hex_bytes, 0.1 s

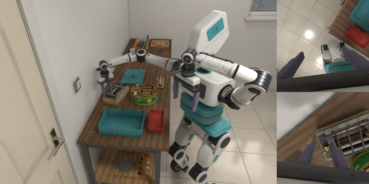R -286 929 1422, 0 100 0, 80 0 60, 48. L 219 638 870, 0 100 0, -52 0 85, 128. Base. Camera 1025, -2 54 84, 100 3 0

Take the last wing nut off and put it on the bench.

7BA8377FE8008008009FA800800800800800800000800800800
